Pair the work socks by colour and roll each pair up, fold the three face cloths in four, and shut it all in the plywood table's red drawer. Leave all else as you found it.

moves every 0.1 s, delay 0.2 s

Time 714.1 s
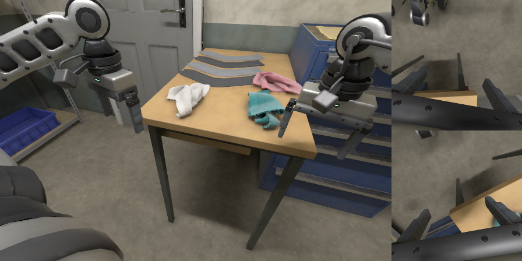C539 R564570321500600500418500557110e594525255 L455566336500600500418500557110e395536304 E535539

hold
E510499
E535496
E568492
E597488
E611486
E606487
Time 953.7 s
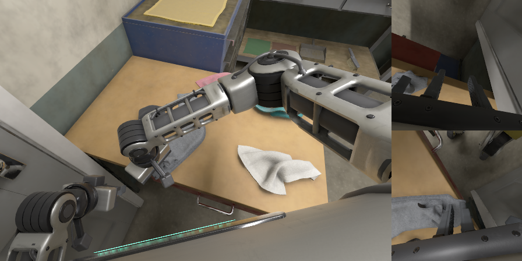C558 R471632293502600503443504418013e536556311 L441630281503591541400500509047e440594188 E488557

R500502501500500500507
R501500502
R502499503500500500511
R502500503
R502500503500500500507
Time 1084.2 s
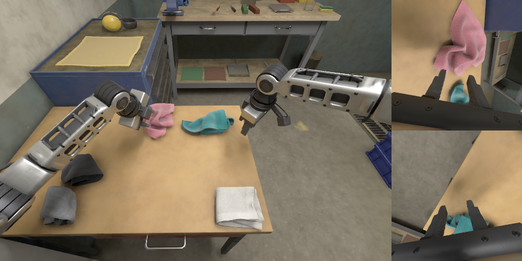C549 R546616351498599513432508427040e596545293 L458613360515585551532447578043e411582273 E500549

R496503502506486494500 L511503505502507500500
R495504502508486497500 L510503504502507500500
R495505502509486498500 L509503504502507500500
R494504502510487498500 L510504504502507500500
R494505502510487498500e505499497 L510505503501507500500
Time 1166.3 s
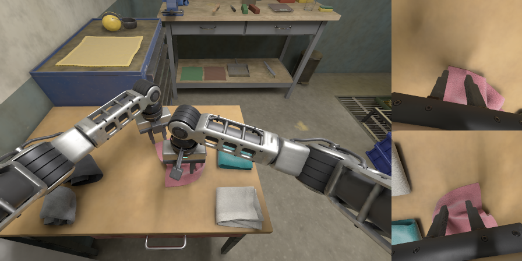C549 R491625314494600499400494493035e559577290 L465631349500600500591500541033e427575288 E500549

R493503497
R500500501500500500500 L501500500
hold
hold
hold
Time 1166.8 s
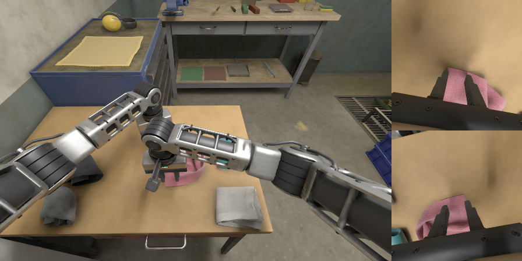C549 R480629310500600500400500494032e549577289 L465633349500600500591500541033e428575288 E500549

hold
hold
hold
L500500501
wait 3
R499508499 L500504499
R499516498500499500500 L500509499
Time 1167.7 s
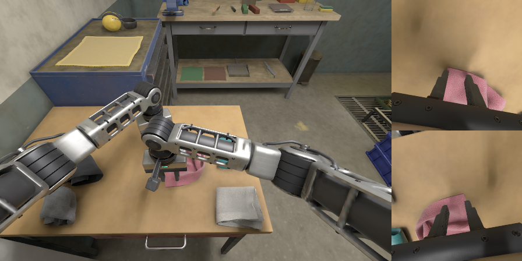C549 R480629310500600500400500494032e549577289 L465633350500600500591500541033e428575288 E500549

R499519498500498500500 L500511498
R499517498 L501510498
R499511498 L500506498
hold
R500501500
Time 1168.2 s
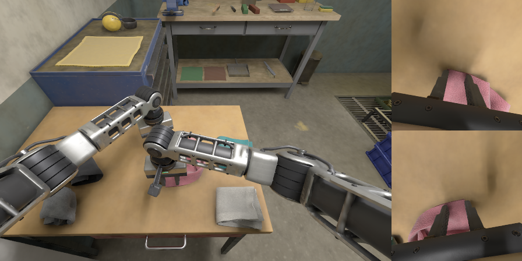C549 R480636309500600500400500493032e548580287 L466637349500600500591500541033e429576287 E500549

hold
L500502500
hold
R500502500 L500503500
hold
R500502500
L500504500
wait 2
R500502500499500501490 L500503500500500500490
R500503500499500501490 L500503500500500500490
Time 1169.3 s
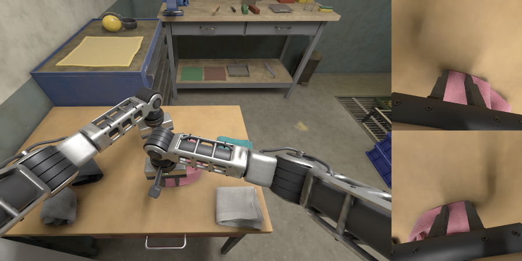C549 R480637309500600500400500493032e548580287 L465637349500600500591500541033e429577287 E500549

L499504500
R500502500
R500502500500500500490 L499504500500499501490
R500502500500500500490 L499504500500499501490
R500503500
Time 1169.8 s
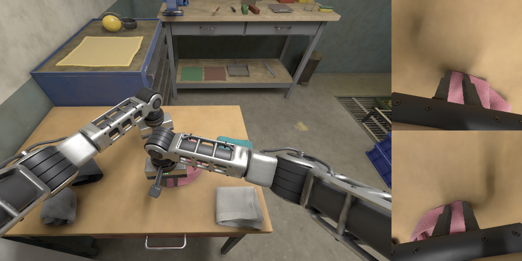C549 R480637309500600500400500493023e548580287 L466637349501600500591499541024e429577287 E500549

R500503500500500500503
R500502500500500500494 L499504499499500500492
L499504499499500500492
hold
R500503500499500500503
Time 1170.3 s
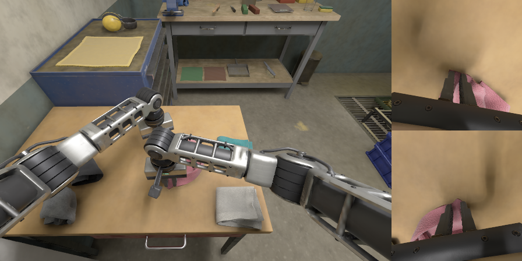C549 R479637309500600500400500492009e548580287 L466637349500600500591500542010e429577287 E500549

R500503500499500500495 L499504500500500500495
hold
hold
hold
hold
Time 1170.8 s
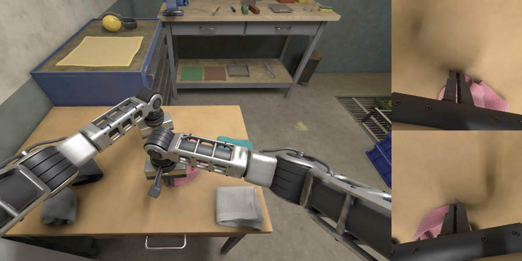C549 R479637309500600500400500492003e548580287 L466637349501600501591499542005e429577287 E500549

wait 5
R501496501500499500500 L498497499
R502490501500498500500 L498491499499499501500
R502485501500497499500 L498486500499499501490
R502483501500496499500 L499482500500498500500
R504480504501493497500 L496480500502495498500
R507477507503489494500 L493477501504492495500
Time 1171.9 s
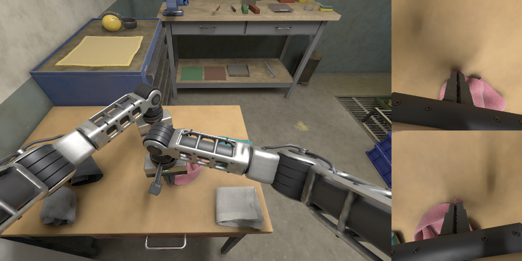C549 R480633309500600500401500490003e549579288 L465634349500600500591500542004e428576287 E500549

R507475508503486493500 L491475501504490494500
R508475508503485493500 L492475501504490494500
R508475508503485493500 L493475502505490494500
R508475508504486492500e499476514 L493475502505490494500
R508475508504486492500e500469517 L492475501505490494500
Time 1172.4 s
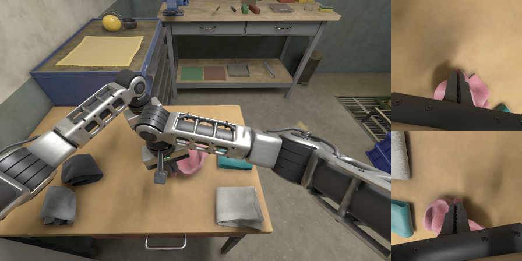C549 R484620313510599506406512467003e548572293 L461620349508599508582489556004e420575285 E500549

R508475508503486493500e501468516 L492475501504490494500
R508475509502486493500e501467514 L492475501504490493500
R508474509503486492500e500467512 L492475502505490494500
R508474508503486492500e500467510 L492475502505490494500
R508475509503486493500e501468508 L492476501505490494500
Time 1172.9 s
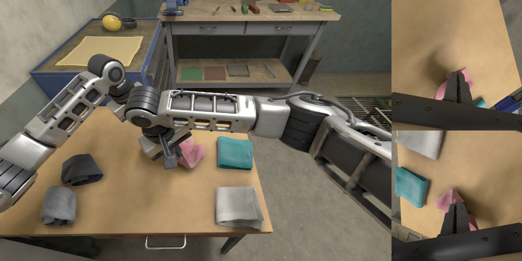C549 R488606318520596517420526445003e548557301 L457606350517597519568475568003e412575281 E500549

R507479512505486495500e504468507 L493479500506490495500
R507484515506486496500 L496483499507489497500
R507485516507486497500 L497485499507488497500
R507485517507486497500 L496485499507488497500
R507485517507486497500 L496486498507489498500
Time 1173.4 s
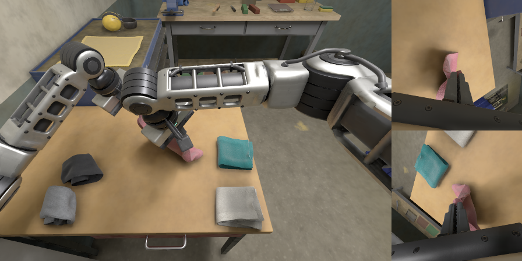C549 R492594324524592531440539430003e550540305 L454594350520592534552461576003e407575278 E500549

R506485516507487497500 L496486498507489498500
R506485516507487497500 L496485498507489497500
R506485516507486497500 L495485498507488497500
R506485516507486497500 L495486498507488498500
R506485516507486497500 L496485498507489498500
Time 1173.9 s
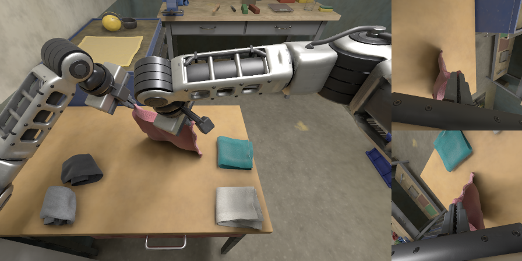C549 R495586333519585548462552423003e556533306 L451586349515586549533449579003e405576274 E500549

R506485516507486497500 L496485498507489498500
R506485516507486497500 L495485498507488497500
R506485516507487497500 L495485498507488497500
R505485515507487497500 L495485498507489498500
R505485515507486497500 L495485497507489498500
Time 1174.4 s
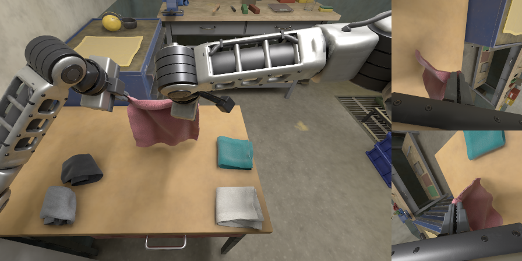C549 R499578341508577563485563424003e565527306 L449578348507578562513437577003e404577272 E500549

R505486514507487497500 L496486497507489498500
R503491509504492498500 L497491499504493498500
L499497500
hold
hold
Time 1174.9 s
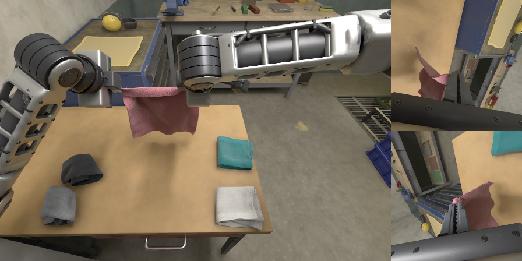C549 R501572348498571571502571429003e573523304 L447572347498571570498430571003e404578272 E500549

hold
R501500500
hold
hold
hold
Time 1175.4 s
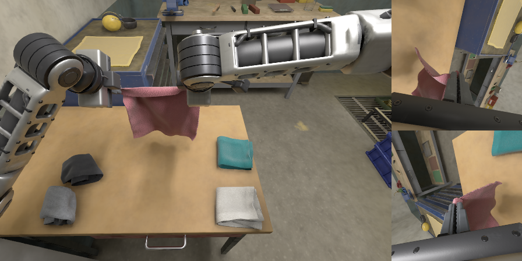C549 R501572348499571571502571429003e573523304 L447572347498571570498430571003e405578272 E500549

hold
hold
hold
hold
hold
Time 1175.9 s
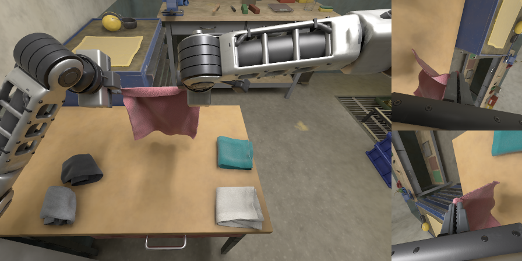C549 R501572348499571571502571429003e573523304 L447572347498571570499430571003e405578272 E500549

hold
hold
hold
hold
hold
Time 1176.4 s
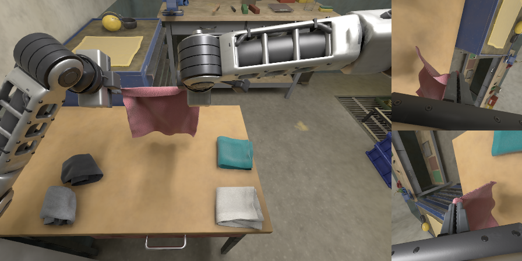C549 R501572348499571571502571429003e573523304 L447572347498571570499430571003e405578272 E500549

hold
hold
hold
hold
hold
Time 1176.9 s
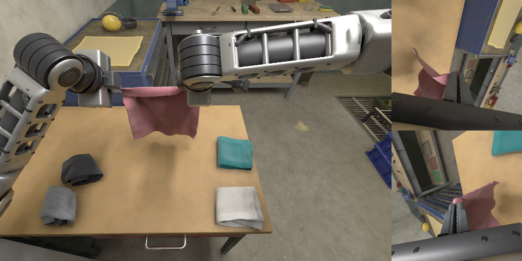C549 R501572348499571571502571429003e573523304 L447572347498571570499430571003e405578272 E500549

hold
hold
hold
hold
hold
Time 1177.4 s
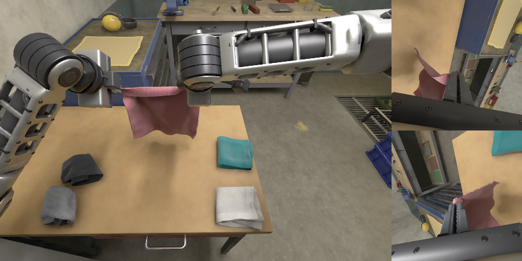C549 R501572348499571571502571429003e573523304 L447572347498571570499430571003e405578272 E500549

hold
hold
hold
hold
hold
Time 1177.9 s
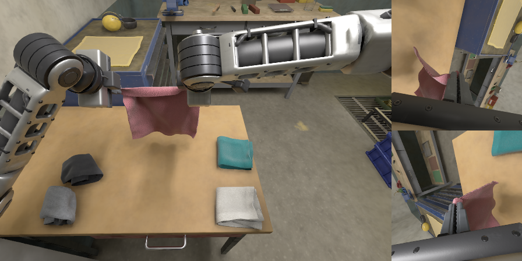C549 R501572348499571571502571429003e573523304 L447572347498571570499430571003e405578272 E500549

hold
hold
R501502503 L501502504501500500500
R503505507501500500500 L502505507
R504507509 L502507509501500500500
R504507509501499500500 L502506509
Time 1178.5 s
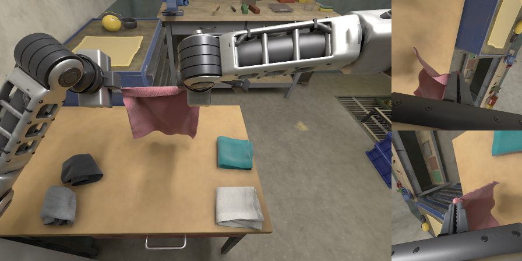C549 R501572348499571571502571429003e573523304 L447572347498571571499429571003e405578272 E500549

R504506509 L502506508502500500500
R504506509501500500500 L502506508
R504506509 L501506509
R504506508501500500500 L501506509501499500500
R504506508501500500500 L502506509
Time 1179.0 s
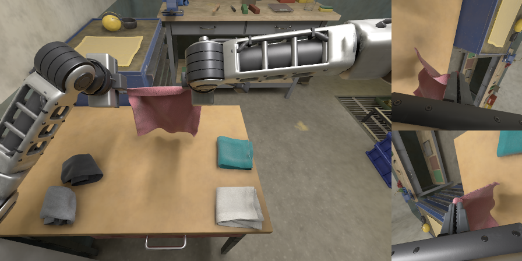C549 R503575353498570572502572430003e574526304 L448576352499569572499428569003e406579272 E500549

R504506508 L502506508501500501500
R503504505501500500500
R502501502 L499501501501499500500
hold
hold
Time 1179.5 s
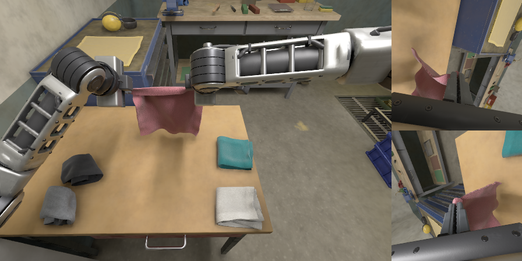C549 R504578357497569573502573431003e575528303 L449579356498569573499427569003e408580273 E500549

R501501500 L499500500500500500500
R501505497499501499500 L499504497499500500500
R501509494 L498509494498500500500e500505494
R501511493498501499500 L498511492498500500500
R501511492 L498511492498499500500
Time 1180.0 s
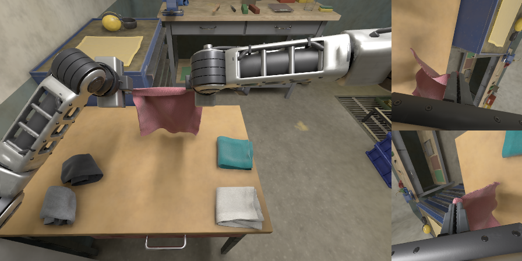C549 R504579357498569573502573431003e575528304 L449579355498569573499427569003e407580272 E500549

R501510489498500500500 L498510489498499500500
R501509486497500500500 L499509486498499500500
R502509484 L499508484497500500500
R502509484498501499500 L499508484497500500500
R501509484497500499500 L499509484497499500500
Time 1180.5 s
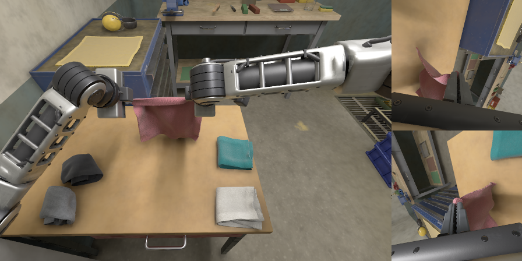C549 R504585352498572570502570429003e575531304 L449585350498571570498430571003e407583268 E500549

R501509484497500500500 L498509484498499500500
R502512482497501500500 L498512482497500500500
R501515481496500499500 L499514481496500500500
R501516480495500499500 L499516480495499500500
R501516480494500499500 L499516480494499500500
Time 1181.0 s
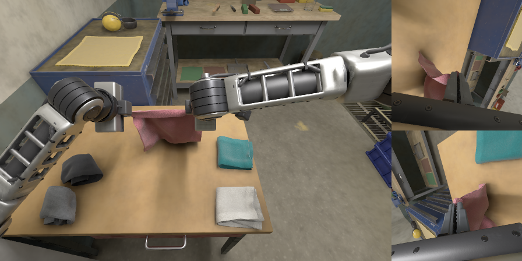C549 R505590343498574567501567426003e576534303 L449590342499575567498433575003e404585262 E500549

R502516480495500500500 L499516480495499500500
R501516480495500500500e499507499 L499516480495500501500
R501517480495501499500e498505500 L499516480495500501500e498504486
R501518479495501499500 L498517480495499500500
R501518479495500500500 L499518480495499500500
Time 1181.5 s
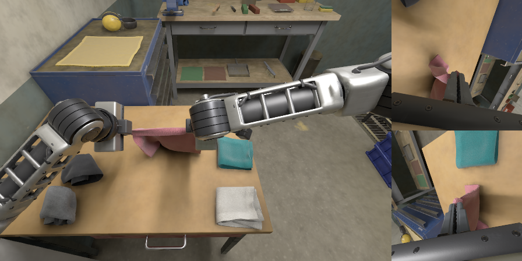C549 R505599333498580560502560420003e576538303 L450599331499580560498440580003e402587255 E500549

R501517480495500500500 L499517480495500500500
R502518480494500499500 L499518480495500500500
R502517480494500499500 L499518480494500500500
R502517479494501500500 L499517480494499500500
R501516479494501500500 L499516479494499501500
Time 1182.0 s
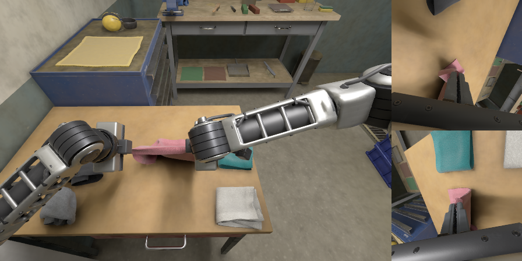C549 R505608322499585553502553415003e575543303 L450608321499585553498447585003e400588247 E500549

R501516479494500499500 L499515479494500501500
R501515481494500499500 L499514480494500500500
R501510487 L499509487
hold
L499501499
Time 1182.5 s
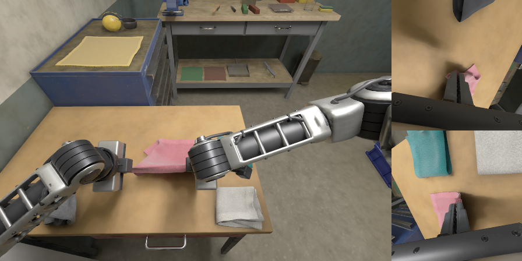C549 R505616312499590544502544410003e574549301 L450616310499590544498456590003e399588241 E500549

hold
hold
hold
R501492506502500500500 L499491506501500501500
R501484512504500500500 L499482513504500501500
R501481515504500500500e502485503 L499478516505500501500
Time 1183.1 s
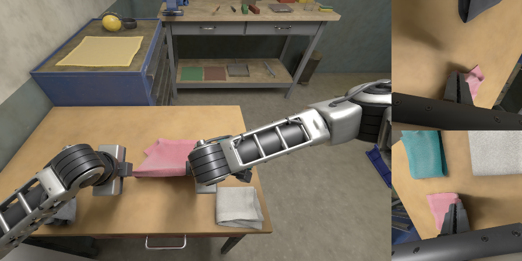C549 R505617311499590543502543410003e574550301 L450617309499590543498457590003e398588240 E500549

R501481515505500499500 L498479516505499500500
R501481515505500499500 L499478516505499500500
R501480515505500500500 L499478515505500501500
R502479516505500500500 L499476515505500501500
R501478516505500500500 L499475515505500500500
